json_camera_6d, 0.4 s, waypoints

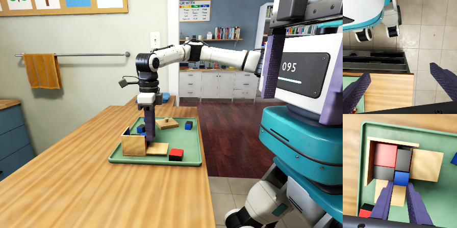R -75 79 660, 0 94 33, 10 -33 94, 27. L 204 -21 300, 1 94 33, 10 33 -94, 128. Base. Camera 350, -1 -94 -33
{"right": {"position": [-0.075, 0.079, 0.660], "rotation": [-0.995, -0.029, 0.092, 0.097, -0.331, 0.939], "gripper": 0.027}, "left": {"position": [0.204, -0.021, 0.300], "rotation": [0.995, -0.041, 0.086, 0.095, 0.329, -0.940], "gripper": 0.128}, "base": [0.000, 0.000, 0.000]}

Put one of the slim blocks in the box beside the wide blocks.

{"right": {"position": [-0.075, 0.085, 0.662], "rotation": [-0.995, -0.032, 0.092, 0.097, -0.330, 0.939], "gripper": 0.042}, "left": {"position": [0.204, -0.021, 0.300], "rotation": [0.995, -0.042, 0.086, 0.095, 0.329, -0.940], "gripper": 0.128}, "base": [-0.001, 0.000, 0.000]}
